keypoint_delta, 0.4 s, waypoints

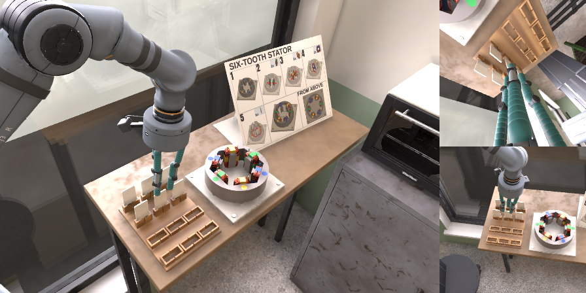R -107 610 523, -12 99 -10, 66 0 -75, 27. Base. Camera 727, 4 67 74, 100 -6 0

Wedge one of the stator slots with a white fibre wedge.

R496526497504501498498501504 B500500500
